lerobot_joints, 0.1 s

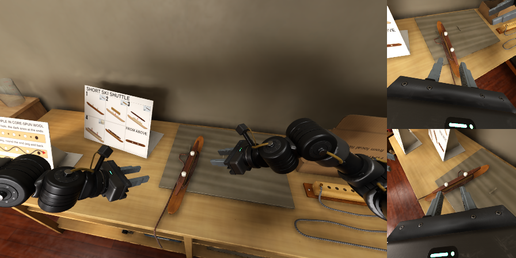R joints 47 43 -45 135 -70 -35 -76, 479 -131 1044, 51 57 -64, 74 -67 0, 42. L joints 92 52 -121 140 -12 -38 -89, 440 129 1041, 49 -62 -62, -79 -62 0, 40. Torso joints 820. Base. Camera 132 -9 1520, 72 -8 -69, -10 -99 0
{"right_j1.pos": 46.7, "right_j2.pos": 43.3, "right_j3.pos": -45.1, "right_j4.pos": 135.3, "right_j5.pos": -69.8, "right_j6.pos": -34.9, "right_j7.pos": -76.4, "right_grip.pos": 38, "left_j1.pos": 91.6, "left_j2.pos": 51.8, "left_j3.pos": -120.6, "left_j4.pos": 140.0, "left_j5.pos": -11.7, "left_j6.pos": -37.9, "left_j7.pos": -88.7, "left_grip.pos": 36, "t1.pos": 819.7, "forward.pos": 0.0, "left.pos": 0.0, "turn_left.pos": 0.0}

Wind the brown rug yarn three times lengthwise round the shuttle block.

{"done": true}
